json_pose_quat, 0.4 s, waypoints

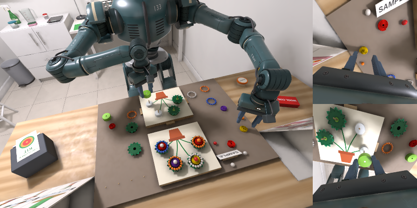R 375 -73 112, 0 0 -100, 43 -90 0, 39. L 616 278 66, -1 -1 -100, -62 -78 1, 43. Base. Camera 875 -102 568, -67 9 -74, 23 97 -9
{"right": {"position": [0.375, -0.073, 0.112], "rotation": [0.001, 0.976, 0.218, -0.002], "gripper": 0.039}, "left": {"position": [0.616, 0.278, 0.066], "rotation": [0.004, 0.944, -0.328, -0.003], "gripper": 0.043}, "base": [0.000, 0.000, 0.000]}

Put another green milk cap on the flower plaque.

{"right": {"gripper": 0.030}, "left": {"position": [0.620, 0.281, 0.065], "rotation": [-0.001, 0.944, -0.329, -0.001]}}
